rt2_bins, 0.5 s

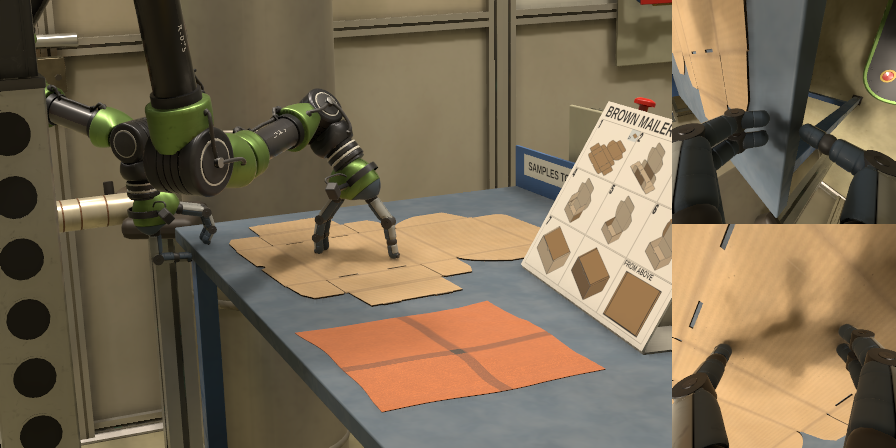R 444 -27 21, 0 0 -100, -69 72 0, 119, tips 0 -69 146, 12 67 147, -12 67 147. L 217 175 -5, 67 -1 -75, -75 1 -67, 29, tips 0 24 130, 12 -22 130, -12 -23 131. Base. Camera -243 -1759 536, 34 91 -25, 93 -36 -4

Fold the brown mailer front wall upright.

0 128 128 123 128 128 128 15 128 127 128 128 128 128 128 128 128 128 128 128 128 128 128 197 128 128 128 128 128 128 128 128 128 128 128 128
